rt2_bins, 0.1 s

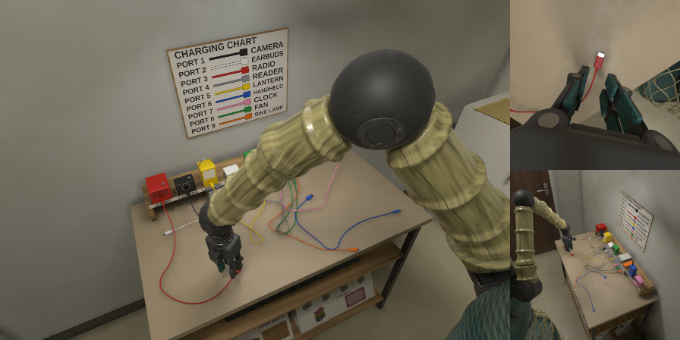R 685 -248 72, -2 -5 -100, -94 34 0, 30. Base. Camera 477 211 852, 18 -74 -64, -98 -19 -5

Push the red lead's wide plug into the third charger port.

0 129 128 122 128 128 128 187 128 128 128
